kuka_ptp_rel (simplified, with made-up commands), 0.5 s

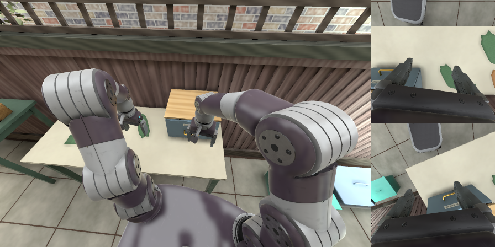R joints -39 13 10 103 0 54 39, 347 41 1148, 0 0 -100, 0 100 0, 94. L joints 33 5 18 110 0 47 -33, 335 368 1126, 0 0 -100, 0 100 0, 94. Torso joints 794. Base. Camera 15 20 1665, 61 17 -77, 27 -96 0

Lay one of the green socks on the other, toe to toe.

R: PTP_REL {A1 0.08, A2 -0.08, A3 0.02, A4 0.09, A5 0.03, A6 -0.05, A7 -0.10}
L: PTP_REL {A1 -0.09, A2 -0.07, A3 0.00, A4 0.06, A5 -0.03, A6 0.00, A7 0.12}
SET_base({forward -7.7, left 153.7, turn_left -4.78})
